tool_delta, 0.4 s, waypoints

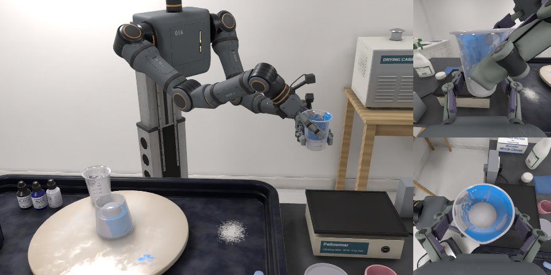R 311 482 1067, 73 69 -1, -2 1 -100, 106. L 306 516 1058, -4 0 -100, -100 0 4, 64. Camera 748, -1 43 90, 100 3 0

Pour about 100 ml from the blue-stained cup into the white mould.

R500500494500500500500 L500501500500500500495
